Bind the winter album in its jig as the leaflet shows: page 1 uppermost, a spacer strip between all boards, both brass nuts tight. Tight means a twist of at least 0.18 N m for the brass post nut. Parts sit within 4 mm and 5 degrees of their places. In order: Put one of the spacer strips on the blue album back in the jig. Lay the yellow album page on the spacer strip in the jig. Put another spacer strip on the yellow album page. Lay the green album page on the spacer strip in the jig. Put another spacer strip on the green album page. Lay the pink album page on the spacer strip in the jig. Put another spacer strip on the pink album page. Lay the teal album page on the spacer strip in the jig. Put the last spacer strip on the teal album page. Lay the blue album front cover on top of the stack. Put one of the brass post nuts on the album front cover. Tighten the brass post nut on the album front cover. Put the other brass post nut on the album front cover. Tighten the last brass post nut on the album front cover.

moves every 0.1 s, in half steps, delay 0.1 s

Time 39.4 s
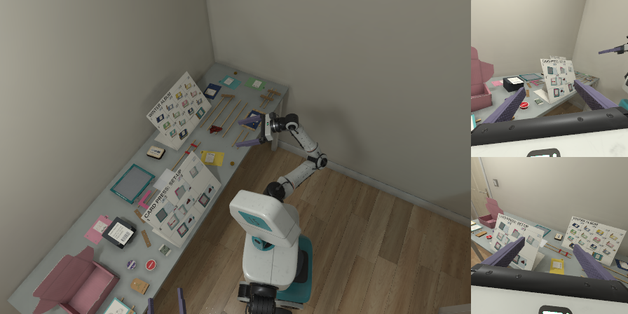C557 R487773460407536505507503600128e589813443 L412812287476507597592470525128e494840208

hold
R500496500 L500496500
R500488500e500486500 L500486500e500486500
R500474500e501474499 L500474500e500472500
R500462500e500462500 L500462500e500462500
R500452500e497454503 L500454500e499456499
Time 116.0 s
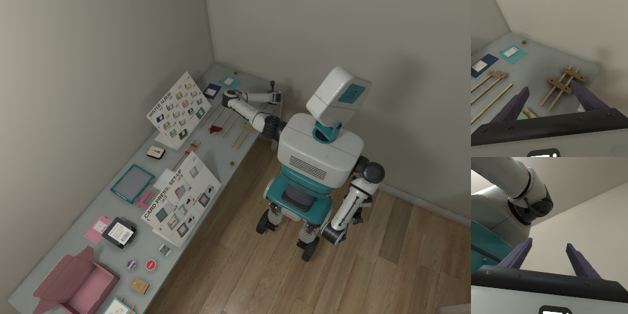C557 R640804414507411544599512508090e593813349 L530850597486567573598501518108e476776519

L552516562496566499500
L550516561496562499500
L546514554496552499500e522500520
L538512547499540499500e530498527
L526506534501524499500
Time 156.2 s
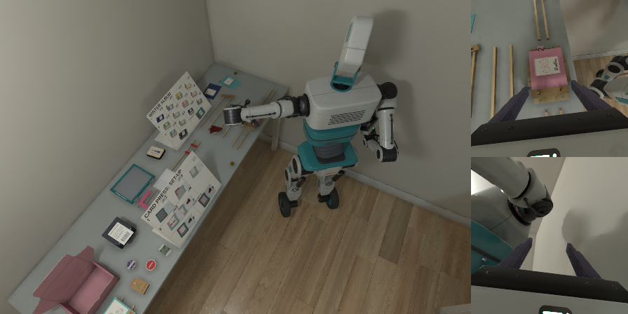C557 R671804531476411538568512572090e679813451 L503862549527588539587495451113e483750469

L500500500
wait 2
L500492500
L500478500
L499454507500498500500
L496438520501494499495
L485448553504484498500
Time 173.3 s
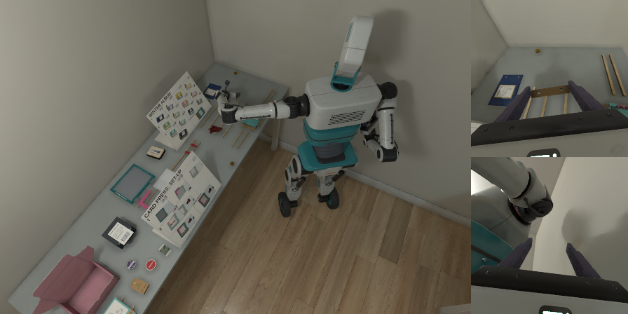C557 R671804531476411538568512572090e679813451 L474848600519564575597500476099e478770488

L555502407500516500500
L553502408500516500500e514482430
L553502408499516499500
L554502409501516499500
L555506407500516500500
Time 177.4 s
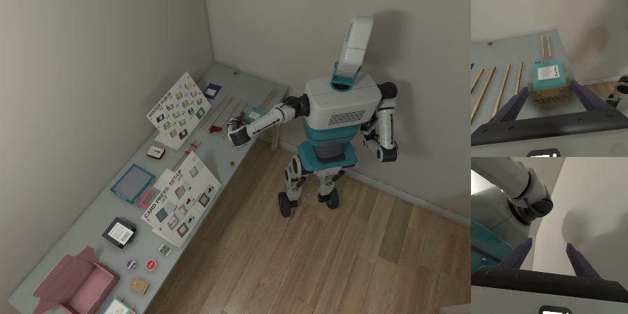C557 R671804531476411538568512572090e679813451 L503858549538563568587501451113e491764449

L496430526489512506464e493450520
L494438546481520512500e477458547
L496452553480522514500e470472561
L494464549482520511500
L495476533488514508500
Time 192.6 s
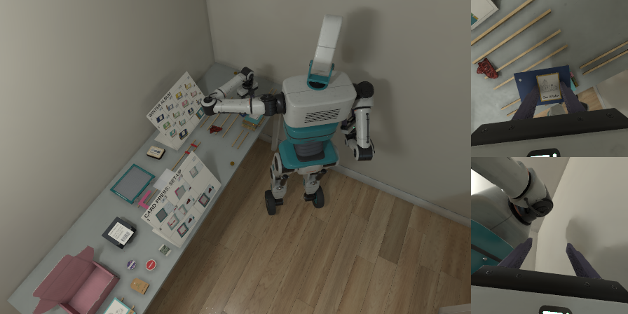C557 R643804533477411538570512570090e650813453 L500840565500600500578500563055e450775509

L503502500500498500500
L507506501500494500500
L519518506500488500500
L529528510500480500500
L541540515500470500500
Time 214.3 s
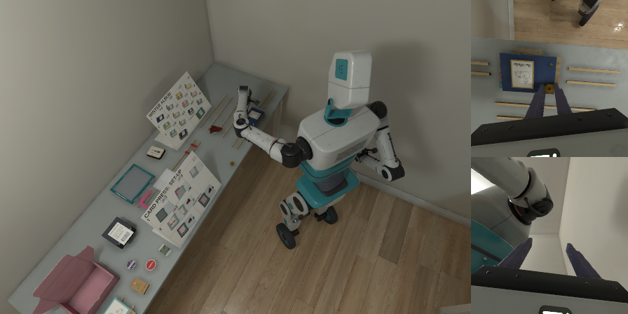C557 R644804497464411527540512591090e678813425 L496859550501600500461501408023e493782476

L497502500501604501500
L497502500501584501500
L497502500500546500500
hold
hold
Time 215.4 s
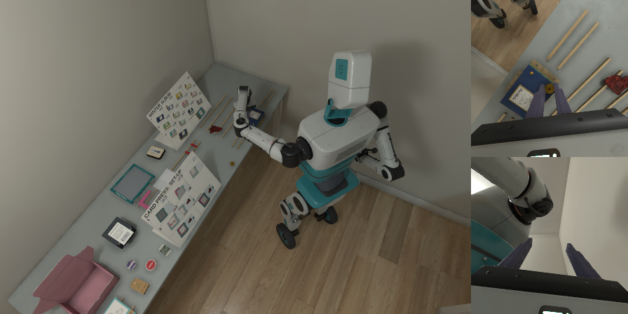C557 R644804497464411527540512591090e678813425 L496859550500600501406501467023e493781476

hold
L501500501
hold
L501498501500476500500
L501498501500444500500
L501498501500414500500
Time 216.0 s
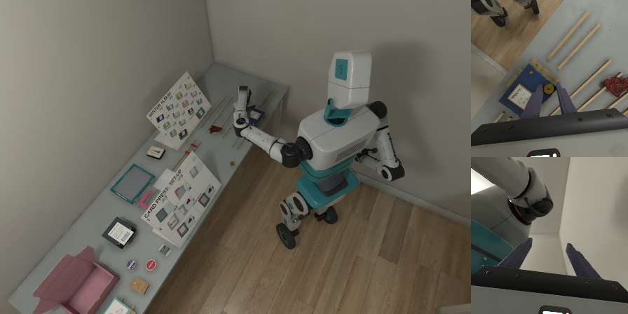C557 R644804497464411527540512591090e678813425 L495859550500600500408500460035e493781476

L500498500500394500500
L500500500500384500500
L500502500499382499500
L501500499499382499500
L501500499500382500500
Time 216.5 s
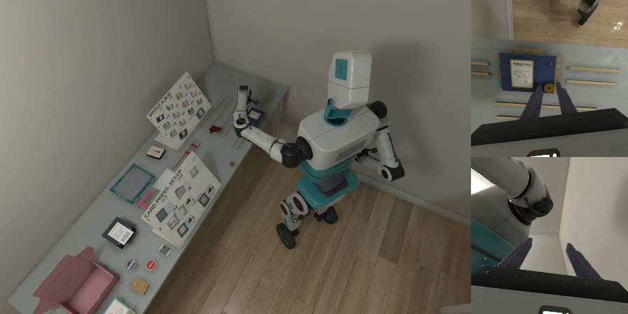C557 R644804497464411527540512591090e678813425 L495859551500600500481500402035e494782476

L500500500500382500500
L499500501500382500500
L499500501500382500500
L500500500500382500500
L500500500500382500500e501512496
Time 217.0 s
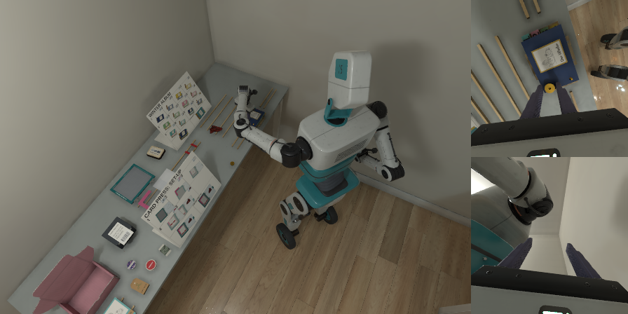C557 R644804497464411527540512591090e678813425 L495859551500600500580500440035e494783476

L500500500500382500500
L501500499500382500500
L500500500500384500500
L500500500500382500500
L500500500500382500500
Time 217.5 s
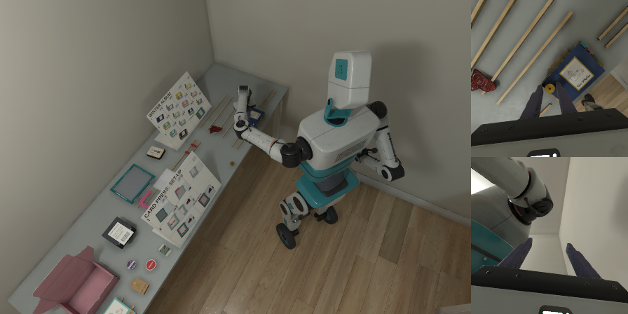C557 R644804497464411527540512591090e679813425 L495859550500600500589499545035e494785475

L500500500500382500500
L500500500500382500500
L500500500499382499500
L500500500499382499500
L500500500500382500500
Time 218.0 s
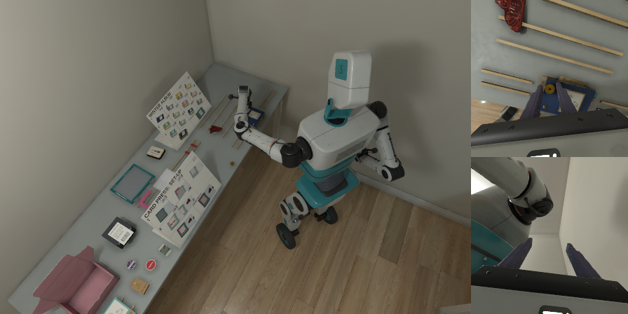C557 R644804497464411527540512591090e679813425 L495859550501600500499500600035e494787475

L500500500500384500500
L499500499500394500500
L500502500499410499465
L500500500499442499500
L500500500500476500500
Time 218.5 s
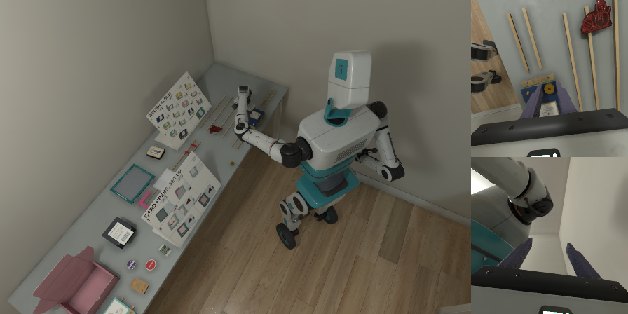C557 R644804497464411527540512591090e679813425 L495859550500600501415500552035e495789475

hold
L500500500
hold
L499500501500502500500
L499500501500524500500
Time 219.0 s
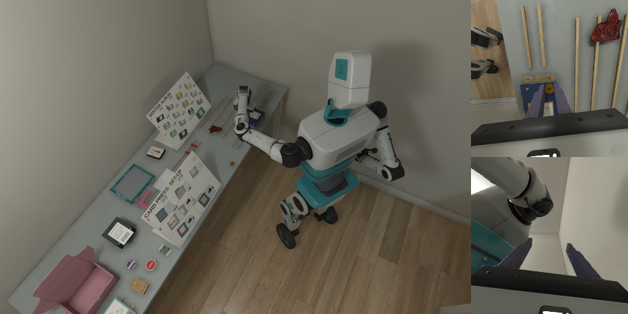C557 R644804497464411527540512591090e679813425 L495859550501600501410500543023e495789475

L499500501500556500500
L499500501501586501500
L500500500501606501500
L500500500501616501500
L500502500501618501500
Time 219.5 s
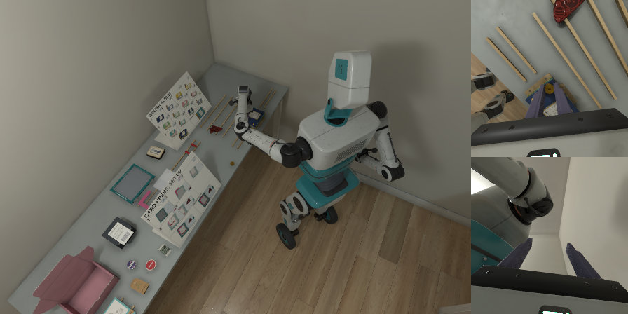C557 R644804497464411527540512591090e679813425 L495859550501600500459500591023e495788475

L500502500501618501500
L500502500501618501500
L500500500501618501500
L499500499500618500500
L499500499500618500500
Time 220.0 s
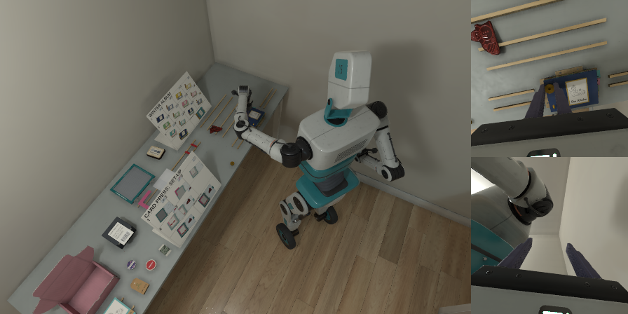C557 R644804497464411527540512591090e678813425 L495859551501600500572499570023e494785476

L499500499501618501500
L499500499501618501500
L499502499500618500500
L499502499499618501500
L499500499500618503500
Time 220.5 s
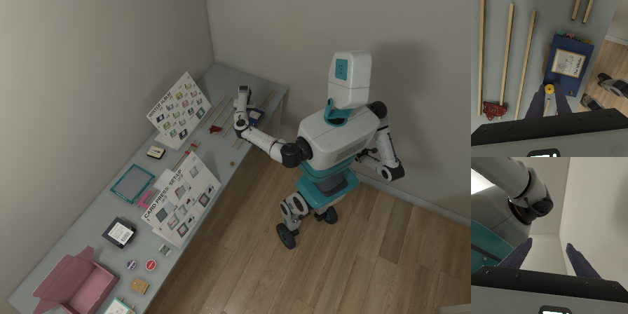C557 R644804497464411527540512591090e679813425 L496859551501600500597499477023e494784476

L499500499500618500500
L497500497500618500500
L497500497501618501500
L496502499500618500500
L497502500499618501500
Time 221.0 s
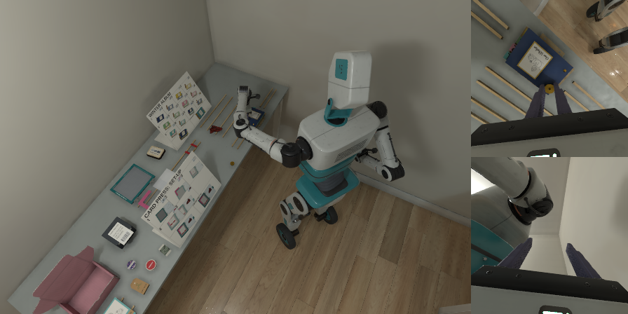C557 R644804497464411527540512591090e679813425 L496859550501600501522501402023e493782475

L497502500500618503500
L497502500501618501500
L497500500501616501500
L497500500501606501500
L497502500501590501500
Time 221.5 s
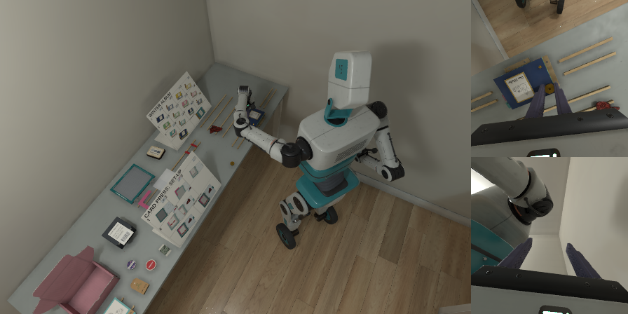C557 R644804497464411527540512591090e679813425 L496859550501600500423500436023e493781476

L497500500501558501500
L497500500500524500500
hold
hold
L499500501500498500512
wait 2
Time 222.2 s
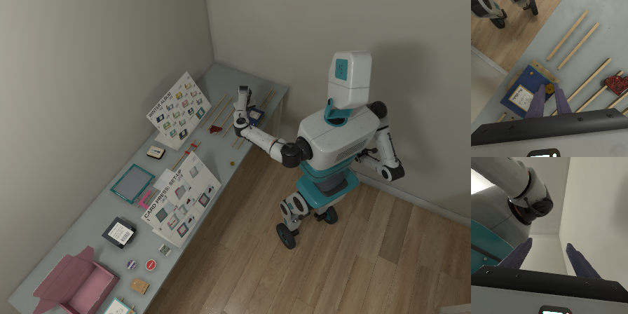C557 R644804497464411527540512591090e679813425 L496859550501600500406501467023e493781476

hold
hold
L501500501500476500500
L500500500500444500500
L500500500500414500500
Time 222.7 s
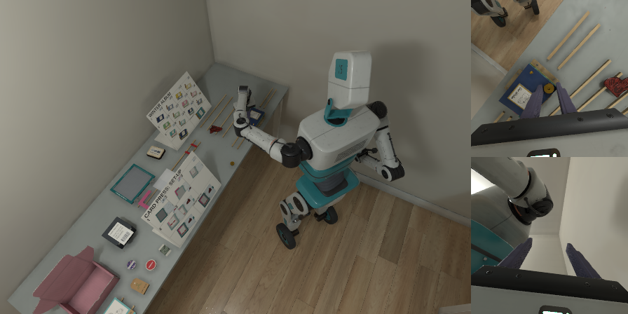C557 R644804497464411527540512591090e678813425 L495859551500600500408501460035e493781476

L500500500500394500500
L500500500500384500500
L500500500500382500500
L501500499500382500500
L501500499499382499500
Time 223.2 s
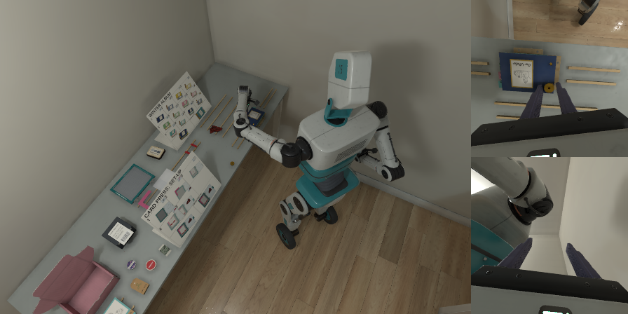C557 R644804497464411527540512591090e679813425 L495859551500600500481500402035e493782476

L500500500499382499500
L501500501500382500500
L500500500501382501500e498512496
L499500499500382500500
L500500500500382500500
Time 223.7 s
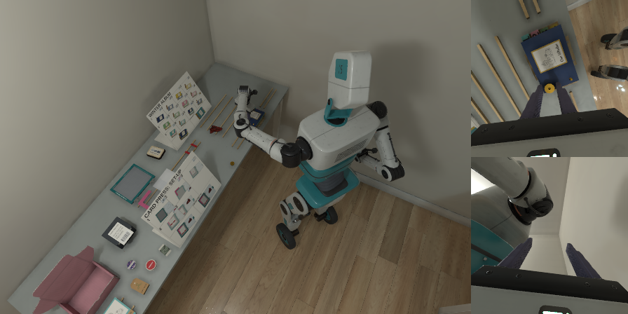C557 R644804497464411527540512591090e679813425 L495859550500600500580500440035e494783476

L501500501500384500500
L500500500500384500500
L499500499500382500500
L500500500500382500500
L501500501500382500500
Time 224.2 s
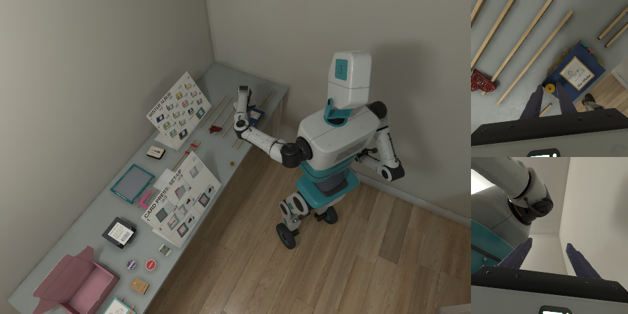C557 R644804497464411527540512591090e679813425 L495859550500600500589500545035e494785475

L500500500500382500500
L500500500500382500500
L500502500500382500500
L500502500500382500500
L500500500500382500500
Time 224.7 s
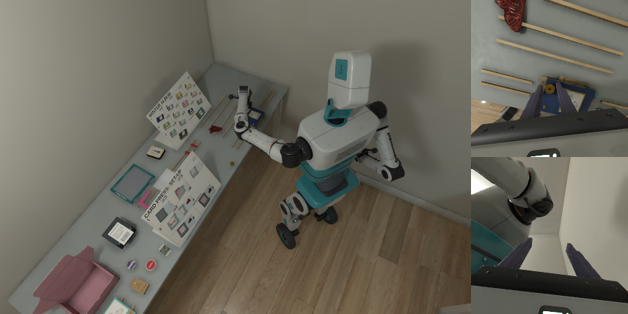C557 R644804497464411527540512591090e679813425 L495859550500600500499500600035e494787475

L500498500499382499500
L500500500499394499500
L500500500500410500465
L500500500500442500500
L499500499500476500500
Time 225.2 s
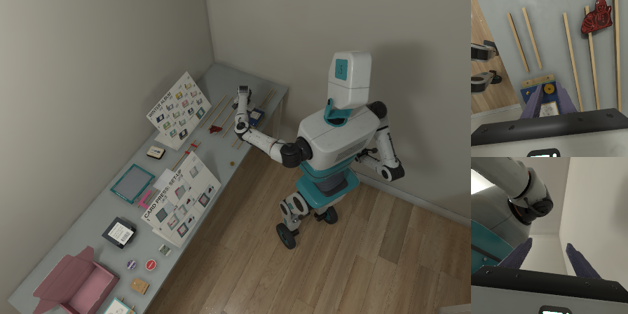C557 R644804497464411527540512591090e679813425 L495859551500600500415500552035e495788475

hold
hold
hold
L499500501500502500500
L499500501500524500500
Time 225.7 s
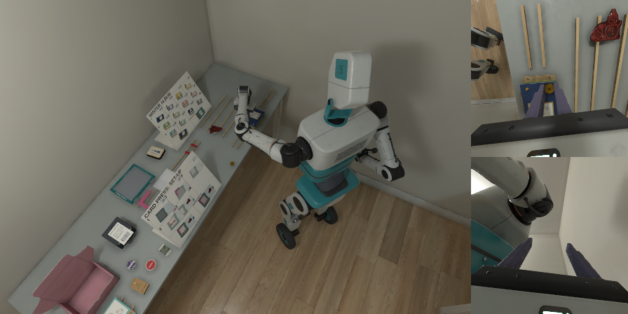C557 R644804497464411527540512591090e679813425 L495859550500600500410500543023e495789475

L499502501500558500500
L499502501500586500500
L500502500501606501500
L500502500501616501500
L500502500500618500500
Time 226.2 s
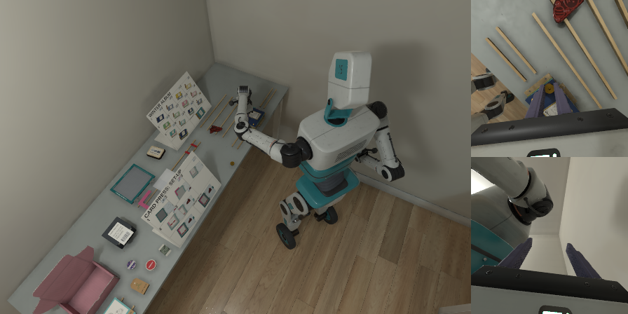C557 R644804497464411527540512591090e679813425 L495859550500600500459500591023e495787475

L500502500500618500500
L500502500501618501500
L499502499501618501500
L499502499500618500500
L499502499500618500500
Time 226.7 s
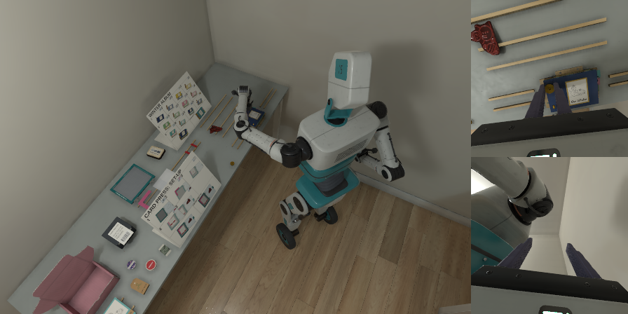C557 R644804497464411527540512591090e679813425 L495859551500600500564499577023e494785475

L499502499500618500500
L499502499500618500500
L499502499501618501500
L499502499501618501500
L499502499500618500500
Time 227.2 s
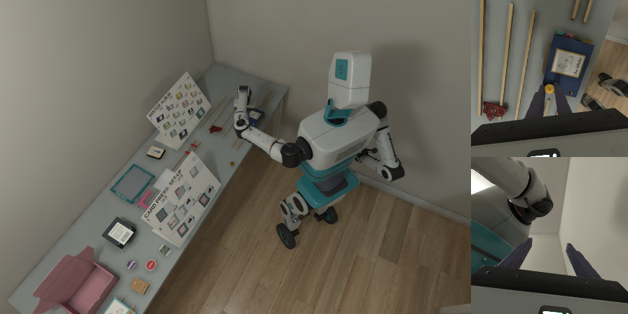C557 R644804497464411527540512591090e679813425 L496859551500600501597500477023e494784476

L499502499499618501500
L497502497500618500500
L497502497500618500500
L496502499500618503500
L497502500500616503500
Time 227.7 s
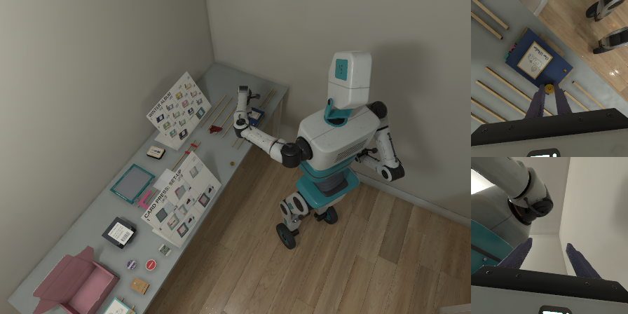C557 R644804497464411527540512591090e679813425 L496859551501600500522500402023e493783476

L497502500501616501500
L497502500501618501500
L497502500501618501500
L497502500501606501500
L497502500501590501500
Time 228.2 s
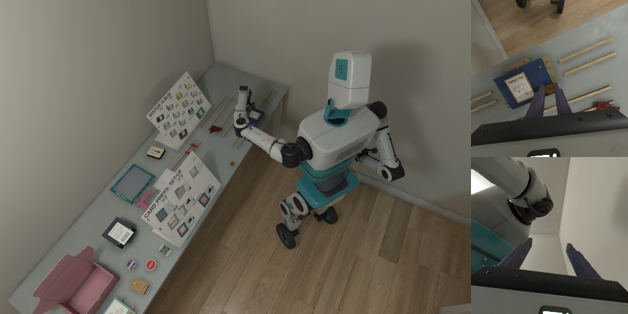C557 R644804497464411527540512591090e679813425 L496860550501600500423501436023e493781476

L497502500501560501500
hold
L499502501500504500500
hold
hold
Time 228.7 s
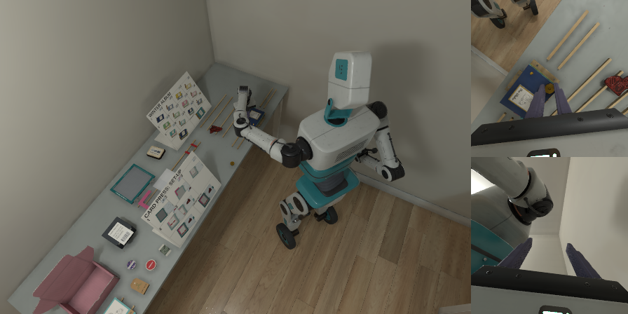C557 R644804497464411527540512591090e679813425 L496860550501600500406501467023e493781476

L497502500500500500512
hold
hold
hold
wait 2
L501498501500498500500
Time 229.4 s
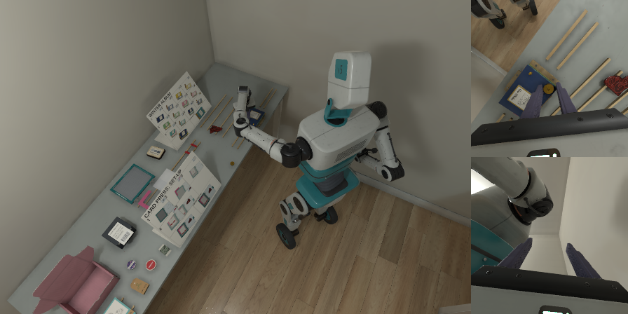C557 R644804497464411527540512591090e679813425 L495860550500600500406500467035e493781476

L501498501500474500500
L501498501500442500500
L500500500500414500500
L500500500500394500500
L500500500500386500500
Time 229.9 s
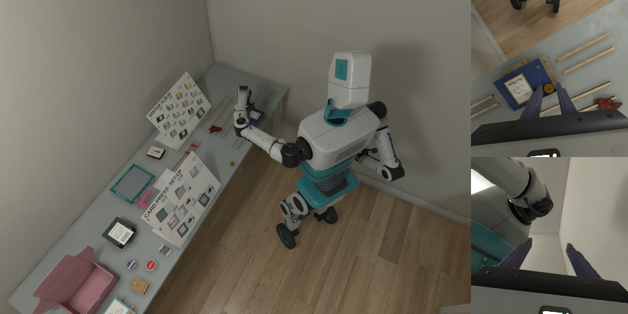C557 R644804497464411527540512591090e679813425 L495860550500600500433500426035e493781476

L500500500500384500500
L500500500500382500500
L500500500500382500500
L501502499500382500500
L500502500500382500500
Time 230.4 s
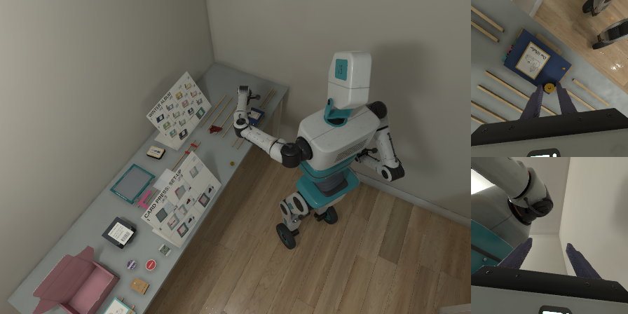C557 R644804497464411527540512591090e679813425 L495860550500600500536500407035e493782476

L500500500501382499500
L501498501501382499500e501512499
L500500500500382500500
L500502500500382500500
L500500500500382500500
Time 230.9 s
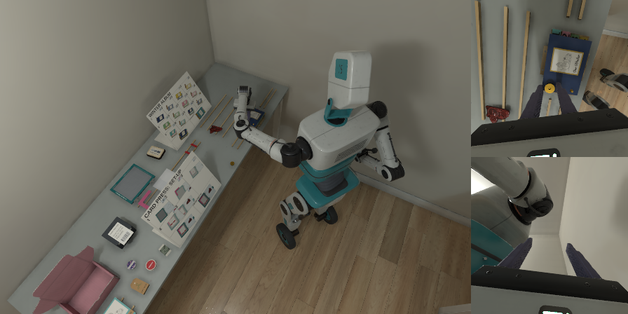C557 R644804497464411527540512591090e678813425 L495860550500600500600500491035e494784475

L500498500500382500500
L500500500500382500500
L500500500500382500500
L500500500499382499500
L500500500499384499500
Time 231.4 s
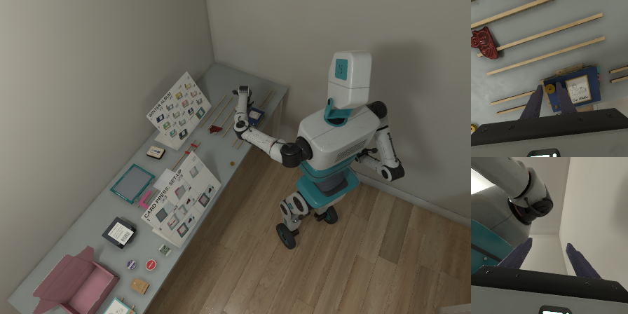C557 R644804497464411527540512591090e678813425 L495859550500600500552500586035e494786475

L500502500500384500500
L500500500500382500500
L499500499500382500500
L500500500500382500500
L500500500500392500500
